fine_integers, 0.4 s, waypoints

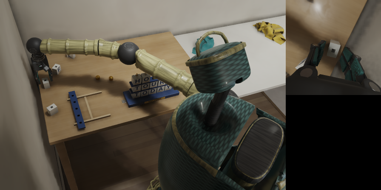R 997 47 64, 0 1 -100, 47 88 1, 56. Base. Camera -58 623 1178, 36 -56 -75, -80 -60 6
99690,4749,6432,7623,30447,101,5564,0,0,0

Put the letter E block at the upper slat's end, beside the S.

99714,4733,5397,7618,30441,115,5565,-2,3,-1
